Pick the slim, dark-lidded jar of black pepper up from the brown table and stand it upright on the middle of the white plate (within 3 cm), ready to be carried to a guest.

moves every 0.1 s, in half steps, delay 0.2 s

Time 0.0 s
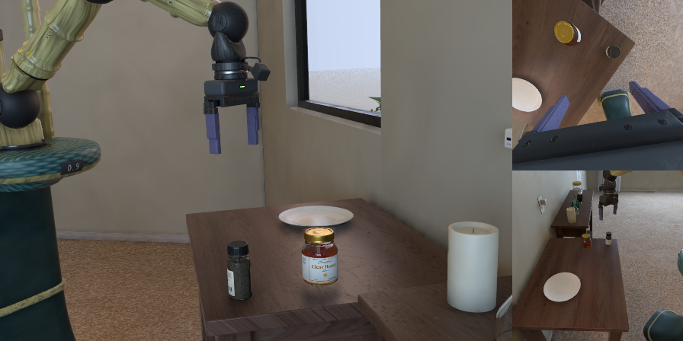C511 R488536510500600500443500418110e422450541

hold
R495510495497500495500
R489526485492500488500
R483540474487500481500
R478552467483498474500
R476560467479498471500
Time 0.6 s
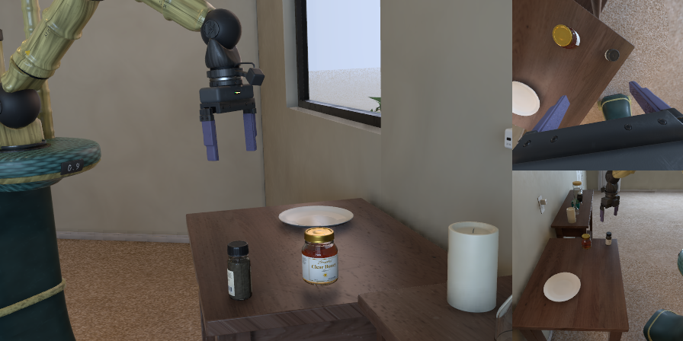C511 R486541506509599494443500418110e419447541

R476562467480500469500
R480564469480500469500
R481564472479500471500
R484566476479498471500
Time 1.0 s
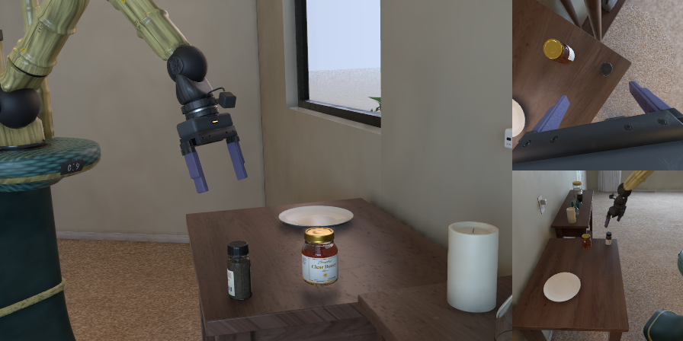C511 R482555499531593480444500417110e416445539

R486566479480498469500
R489564484481500472500
R496558489483500474500
R501548496486498479500
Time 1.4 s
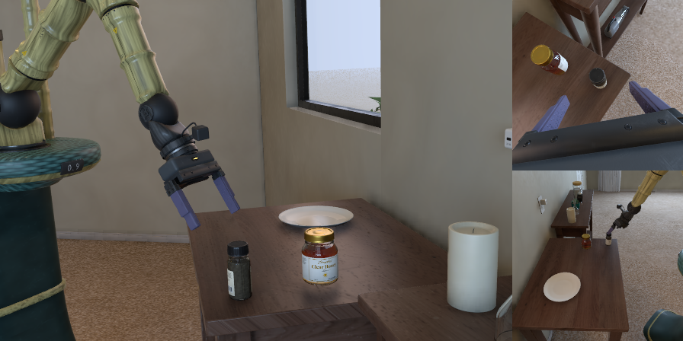C511 R478570494549580467445500417110e421453535

R502534498489500485500
R502518500494500491500
hold
hold
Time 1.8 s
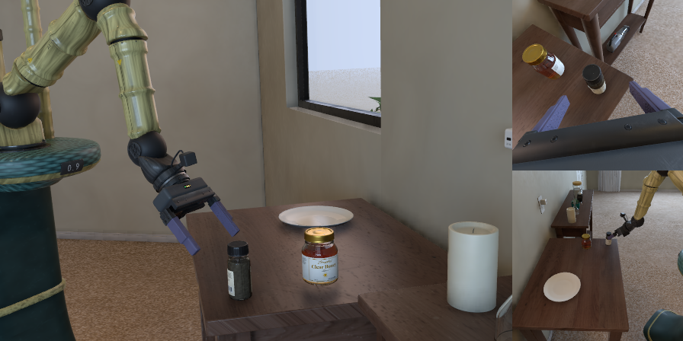C511 R479578494559571461445500416110e427462533

R502504498
R523524488
R543546478
R550554473
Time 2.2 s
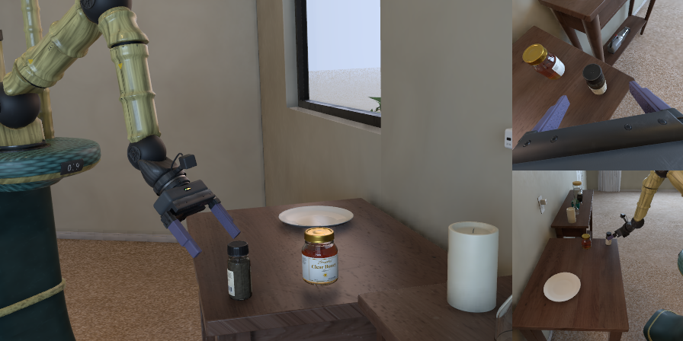C511 R481580493559571461445500416110e428464532

R548552475
R535538478
R521526486
R509512494
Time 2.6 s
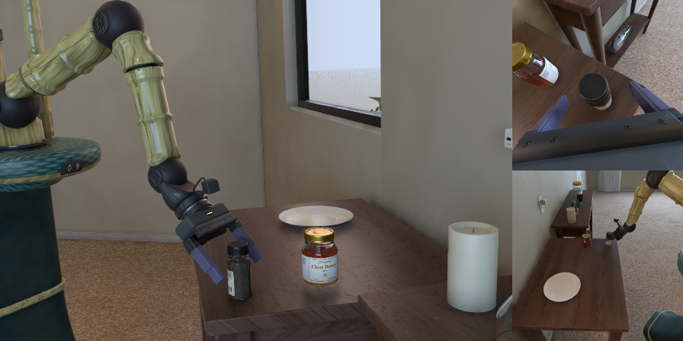C511 R491591488559571461445500416110e433477529

hold
R500498500
hold
hold
hold
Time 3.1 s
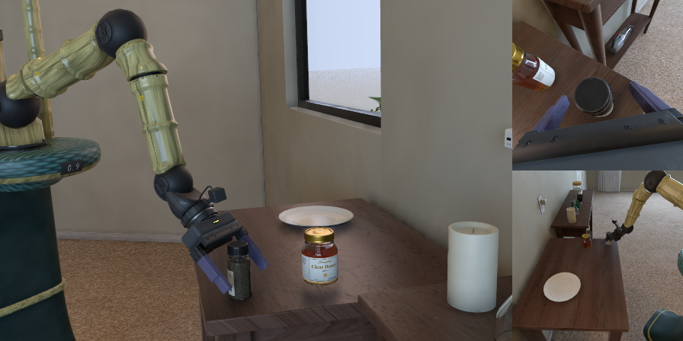C511 R492593487559571461445500416110e434479528

R500498500500500500460
R500498500500500500460
R500500500500500500460
R500500500500500500460
R500500500500500500460
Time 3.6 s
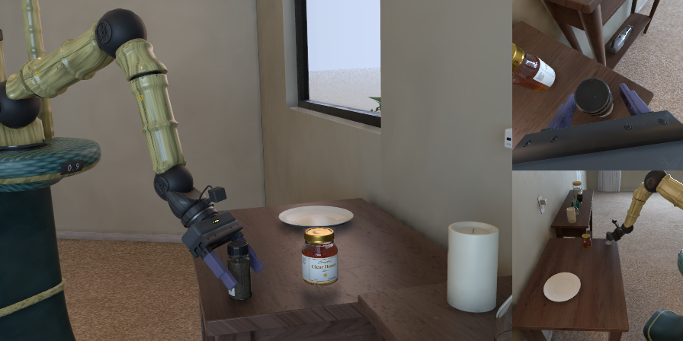C511 R492593487559571461445500416060e434479528

R500500500500500500460
R500500500500500500490
R500500500500500500490
R501490504500498500490
R504472511500496500500
R513458529500492500500
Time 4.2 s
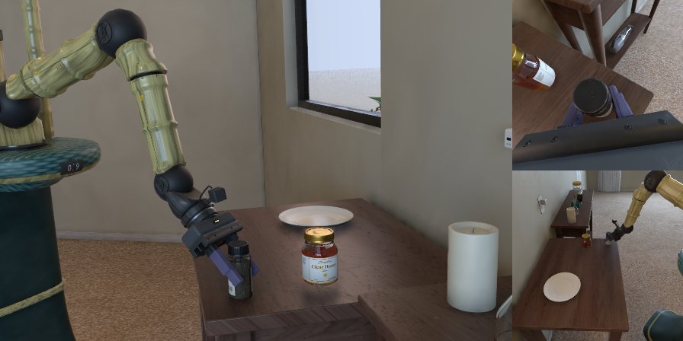C511 R492592487559571462446500416043e434478528

R522452553500488500500
R532456574500486500500
R536464587500484500500
R539472591500484500500
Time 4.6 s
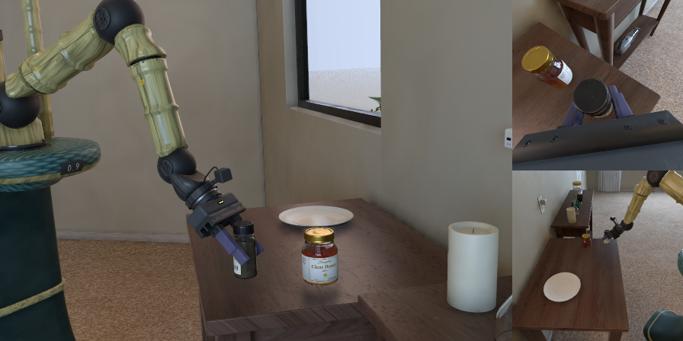C511 R496584495562571466452500413043e433472532

R540478594500484500500
R541480598500482500500
R539484598500482500500
R540488596500484500500
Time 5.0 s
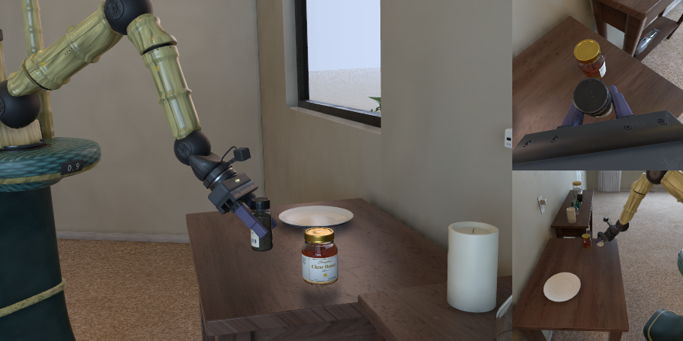C511 R506578519566571475465500406043e436466547

R541490598500484500500
R541492598500482498500
R538494597500482498500
R538498597500484500500
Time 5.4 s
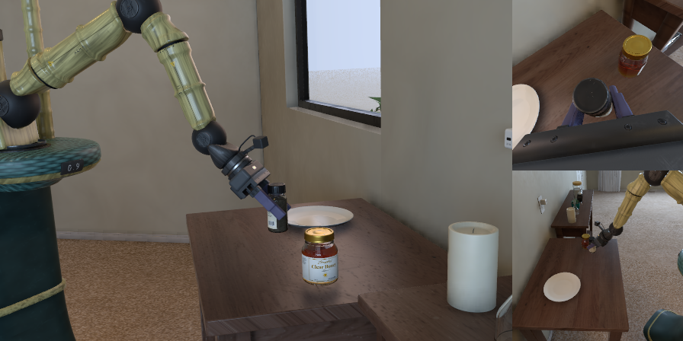C511 R515576540569571484477500403043e439465558

R541498598500484500500
R541500598500482500500
R539502598500482500500
R538504597500484500500
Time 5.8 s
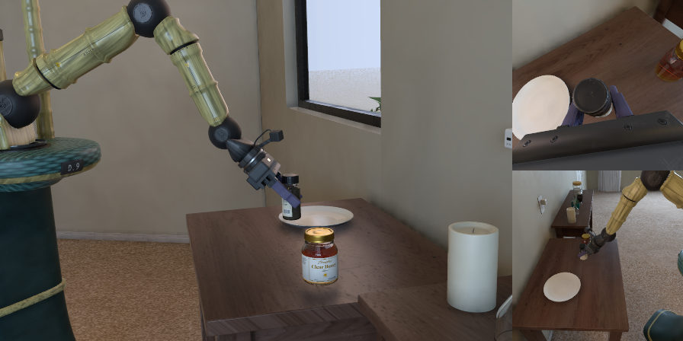C511 R524576562570571493490500401043e442467570

R538504597500484500500
R538508597500484500500
R539512598500482498500
R537514591500484498500
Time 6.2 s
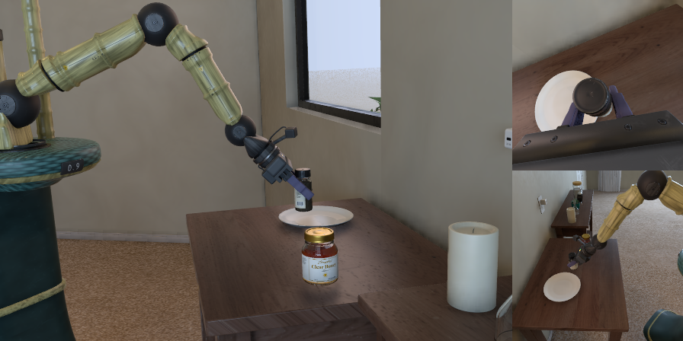C511 R532577584570571501502500400043e444473581

R531518578500486500500
R523520560500488500500
R513522535500492500500
R507514518
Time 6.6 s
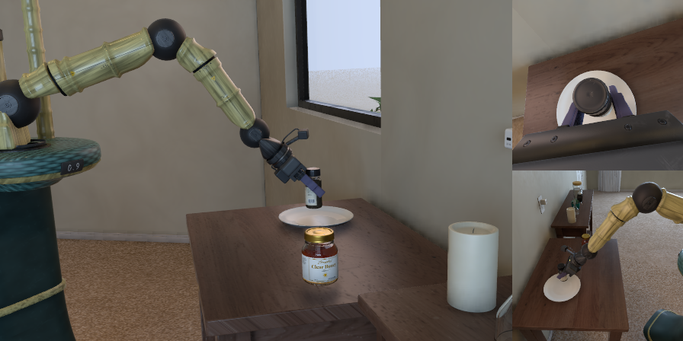C511 R539582601570571509513500401043e447481588

R501504506
hold
hold
hold
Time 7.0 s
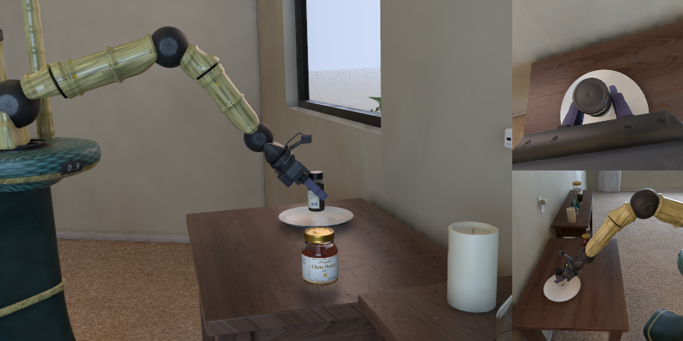C511 R540584604570571510515500401043e447484589

R498514502
R497530504
R497532504
R498524502
R498518500
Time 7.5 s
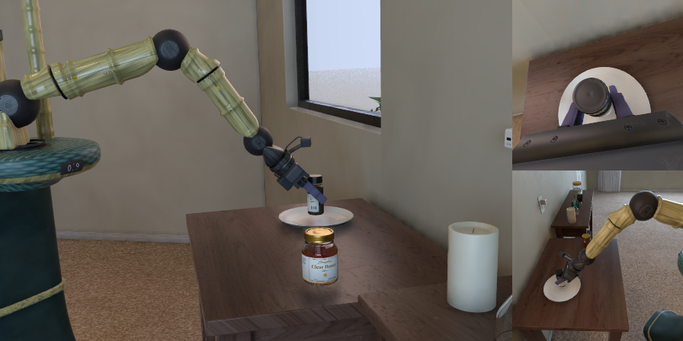C511 R540588604570571510515500401043e448488590

R500510500
R500504500
R500504500500498500500
hold
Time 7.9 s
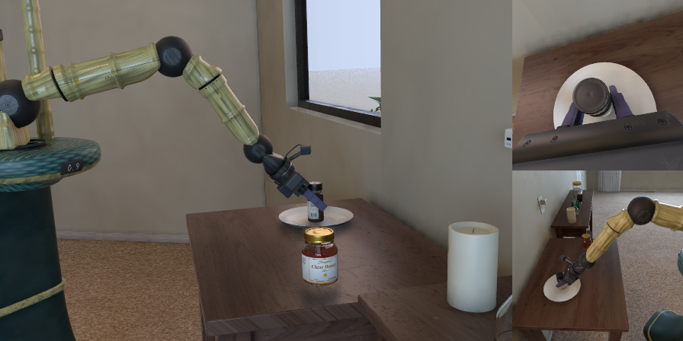C511 R540591604570571510515500401043e449490589

R500504498500500500500
R500504500500500500540
R500504500500500500540
R500504498498500500540
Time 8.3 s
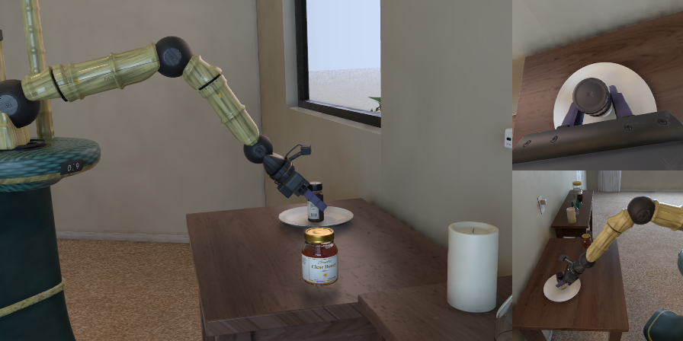C511 R540591604570571511515500401043e449490588

R498500500498500500536
R498498502500500500500
R500498500
R498494500
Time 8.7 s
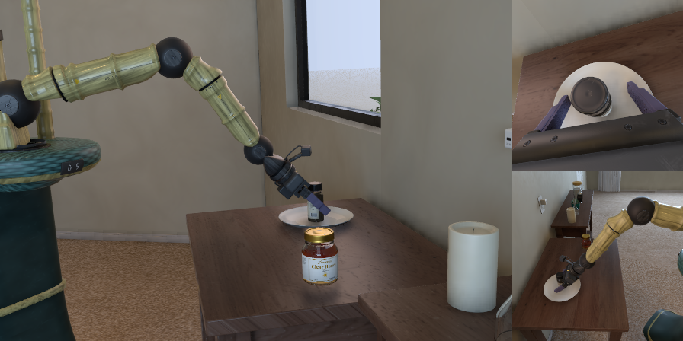C511 R540592604570571511515500401110e449490589

R482470496
R466440495
R458414494
R458404494
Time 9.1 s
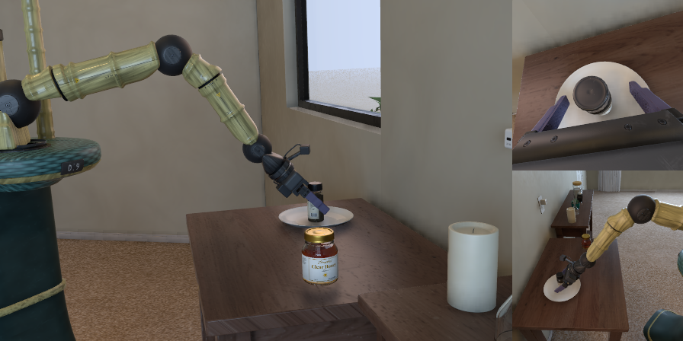C511 R537587604570571511515500401110e447482588

R462408494
R470420496
R482452496
hold
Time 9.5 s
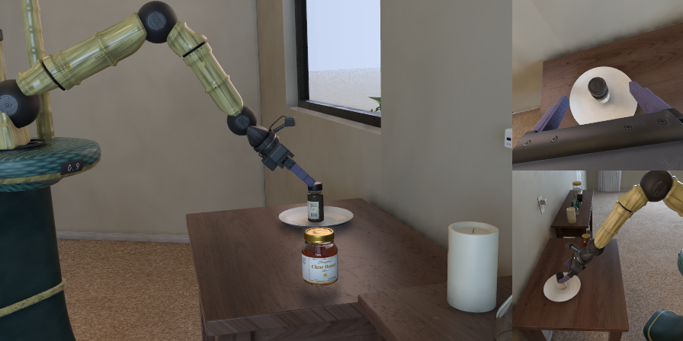C511 R529570602570571511515500401110e441467587

hold
hold
hold
hold
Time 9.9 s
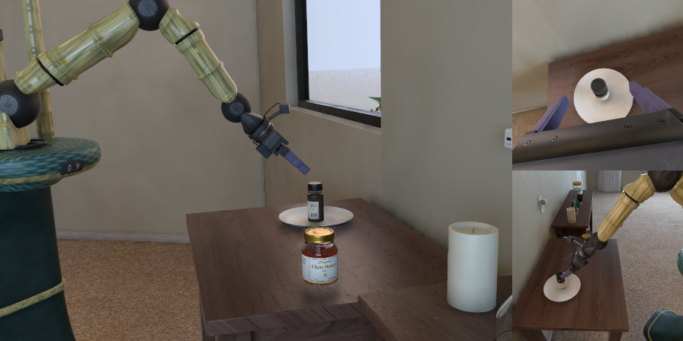C511 R527564602570571511515500401110e438461587

hold
hold
hold
hold
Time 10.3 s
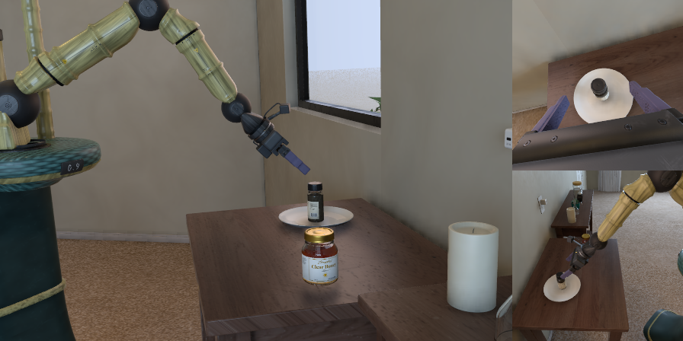C511 R527564602570571511515500401110e438461587

hold
hold
hold
hold
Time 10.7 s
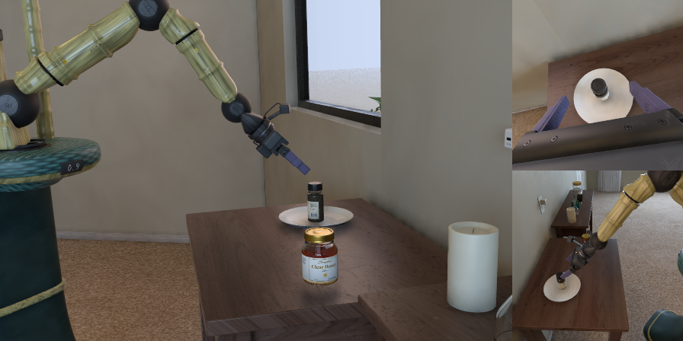C511 R527564602570571511515500401110e438461587

done
